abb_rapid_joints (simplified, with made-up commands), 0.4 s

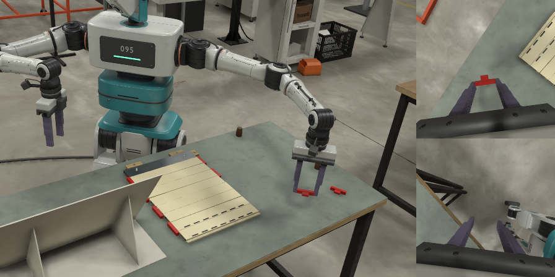R joints 75 51 -75 126 -96 98 -16, 358 -193 99, 0 0 -100, -100 2 0, 64. L joints 83 78 -83 52 89 -89 -26, 397 688 93, 0 0 -100, 0 -100 0, 56. Torso joints 393. Base. Camera 1725 546 1006, -85 -12 -50, -19 98 8
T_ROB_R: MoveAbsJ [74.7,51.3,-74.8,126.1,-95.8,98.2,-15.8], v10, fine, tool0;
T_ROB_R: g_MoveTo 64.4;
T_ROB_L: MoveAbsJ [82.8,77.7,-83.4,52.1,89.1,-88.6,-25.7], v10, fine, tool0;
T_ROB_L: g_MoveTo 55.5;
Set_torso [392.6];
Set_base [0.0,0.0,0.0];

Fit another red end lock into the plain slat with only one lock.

T_ROB_L: MoveAbsJ [83.3,77.5,-83.2,51.8,88.7,-89.4,-25.8], v10, fine, tool0;
T_ROB_L: g_MoveTo 49.6;
Set_base [0.1,0.0,0.1];
